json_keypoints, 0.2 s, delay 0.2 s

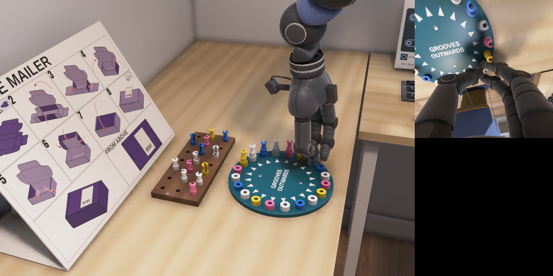R 560 -205 42, -14 -8 -99, -24 -96 11, 0, tips 0 -9 176, 15 12 178, -15 3 176. Base. Camera 477 541 538, 33 -78 -53, -93 -36 -5
{"arm": {"points": [576.9, -195.4, 160.3, 562.0, -195.6, 40.8, 557.3, -214.9, 43.1], "thumb": [0.0, -8.8, 175.6], "index": [15.2, 11.9, 178.0], "middle": [-15.2, 2.9, 175.9]}, "base": [0.0, 0.0, 0.000]}

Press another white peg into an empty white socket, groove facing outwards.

{"arm": {"points": [576.7, -195.8, 162.3, 561.5, -195.2, 42.8, 556.6, -215.0, 45.1], "thumb": [0.0, 4.5, 169.3], "index": [15.2, -2.1, 172.7], "middle": [-15.2, -2.7, 173.2]}, "base": [-0.1, 0.0, 0.000]}
